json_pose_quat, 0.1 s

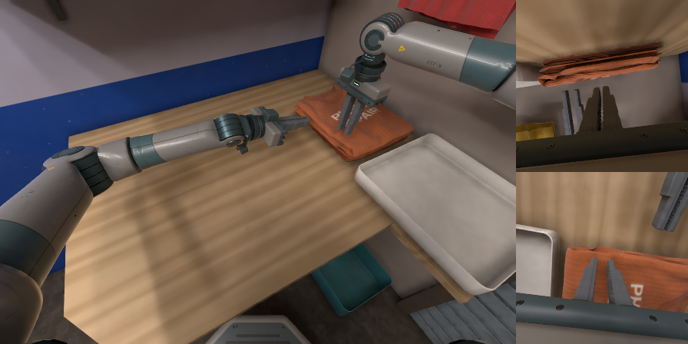R 677 -266 901, 2 1 -100, 87 49 2, 18. L 708 -144 902, 47 -84 -26, 87 49 1, 5. Base. Head 0 50. Camera 133 -1 1346, 64 0 -77, 0 -100 0
{"right": {"position": [0.677, -0.266, 0.901], "rotation": [0.006, 0.506, 0.862, 0.007], "gripper": 0.018}, "left": {"position": [0.708, -0.144, 0.902], "rotation": [0.527, 0.403, 0.683, -0.306], "gripper": 0.005}, "base": [0.000, 0.000, 0.000], "head": [0.000, 0.873]}

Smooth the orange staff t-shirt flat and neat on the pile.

{"right": {"position": [0.655, -0.284, 0.905], "rotation": [0.005, 0.506, 0.862, 0.007]}, "left": {"position": [0.708, -0.144, 0.901], "gripper": 0.007}}
